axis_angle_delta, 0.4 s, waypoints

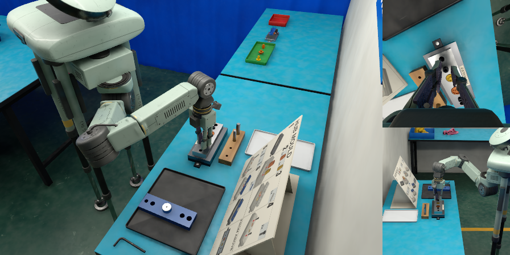R 557 140 874, 0 0 -100, -100 -2 0, 21. Base. Camera 1137 -389 1620, -59 48 -65, 66 75 -4

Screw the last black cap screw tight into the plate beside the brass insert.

position: 0.1 -0.1 0.0; rotation: 0.00 0.00 1.00 55.5
base: 0.0 0.0 0.0
